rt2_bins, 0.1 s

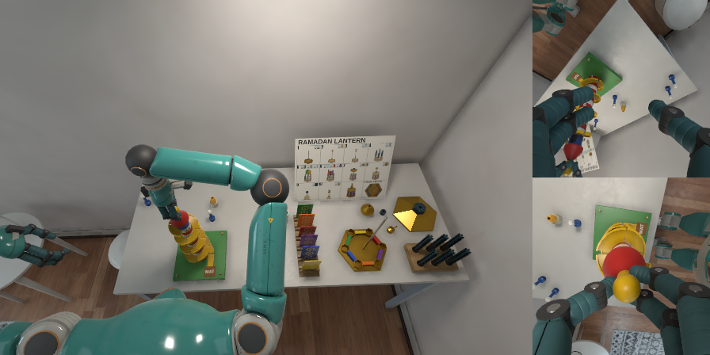R 388 4 388, -2 -3 -100, -98 -17 2, 4, tips 0 -11 144, 12 16 146, -12 4 146. L 291 309 403, 25 -30 -92, 76 65 -1, 55, tips 0 37 145, 12 -36 146, -12 -36 147. Base. Camera -15 -258 1112, 57 -2 -82, -5 -100 -1

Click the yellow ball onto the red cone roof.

0 128 128 128 128 128 128 237 128 127 128 128 129 128 128 130 128 146 124 115 130 130 136 159 128 128 128 128 128 128 128 128 128 128 128 128
